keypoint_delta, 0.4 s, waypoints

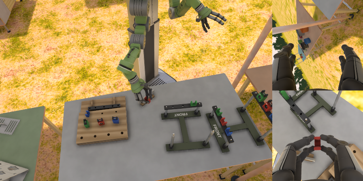R -14 945 598, 42 85 -31, -60 0 -80, 13, tips 18 -15 145, 18 14 145, -18 14 146, -18 -15 146. L 477 826 1104, 68 63 -38, -41 75 52, 126, tips 18 74 147, 18 -74 147, -18 -74 147, -18 74 147. Base. Camera 1139, -7 81 58, 100 9 0

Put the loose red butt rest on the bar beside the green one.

R613491464508498548540498561t500521489i500471484m500470483r500531483 L500500500500500499500500500 B500500500
